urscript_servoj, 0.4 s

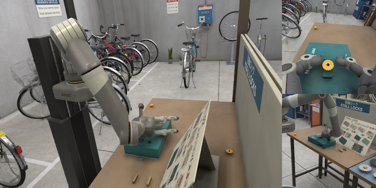R joints 46 62 20 106 13 79 -89, 460 23 79, -12 92 -38, 99 14 2, 30, tips 0 -28 158, 30 124 158, 0 25 160, -30 124 157. Torso joints 851. Base. Camera 874 -759 599, -47 80 -38, 88 47 -10
servoj([0.7942, 1.0735, 0.3531, 1.8533, 0.2252, 1.3708, -1.5569])
rq_move(205)
set_thumb([0.000, -0.028, 0.158])
set_index([0.030, 0.124, 0.158])
set_middle([0.000, 0.025, 0.160])
set_ring([-0.030, 0.124, 0.157])
set_torso([0.851])
set_base([0.000, 0.000, 0.0000])

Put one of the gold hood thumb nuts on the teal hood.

servoj([0.7965, 1.0679, 0.3538, 1.8604, 0.2258, 1.3700, -1.5577])
rq_move(181)
set_thumb([0.000, -0.035, 0.158])
set_index([0.030, 0.124, 0.157])
set_middle([0.000, 0.033, 0.160])
set_base([0.000, 0.000, -0.0001])
